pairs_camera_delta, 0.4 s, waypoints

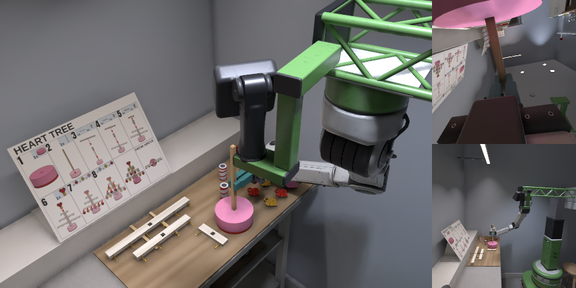R 57 122 1204, -70 43 -57, 71 38 -59, 11. Base. Camera 962, -4 -81 -58

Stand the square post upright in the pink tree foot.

position x=+0 y=+0 z=+0 rotation rx=+0.2 ry=+0.1 rz=-0.1 grip=+15
